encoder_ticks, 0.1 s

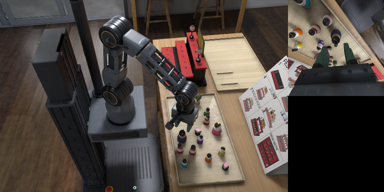R joints 34 2 126 0 53 91, 335 -188 110, 0 0 -100, -82 58 0, 43. Torso joints 349. Base. Camera 175 -831 962, 0 70 -72, 100 -6 -6
2440,2066,3482,2048,2646,3081,43,349,0,0,2048

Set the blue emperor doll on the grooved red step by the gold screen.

2438,2080,3493,2048,2621,3061,43,349,0,0,2048
